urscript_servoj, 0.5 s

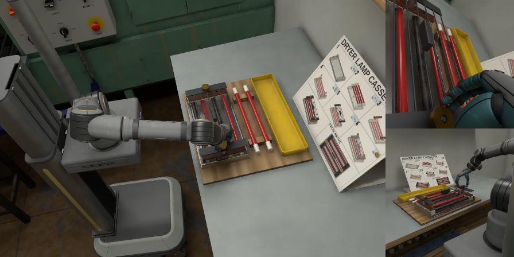R joints 81 53 72 88 -17 58 -67, 489 -164 100, 0 -1 -100, 64 77 -1, 35, tips 13 16 105, 20 63 106, 6 63 105. Torso joints 522. Base. Camera 460 -816 1009, -6 63 -78, 99 -8 -13
servoj([1.4062, 0.9295, 1.2504, 1.5403, -0.3015, 1.0053, -1.1715])
rq_move(145)
set_thumb([0.013, 0.016, 0.105])
set_index([0.020, 0.063, 0.106])
set_middle([0.006, 0.063, 0.105])
set_torso([0.522])
set_base([0.000, 0.000, 0.0000])

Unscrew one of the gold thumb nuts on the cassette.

servoj([1.1801, 0.2803, 0.8157, 1.9916, -0.2191, 0.3349, -0.0390])
set_thumb([0.013, 0.015, 0.105])
set_base([0.000, 0.000, -0.0001])
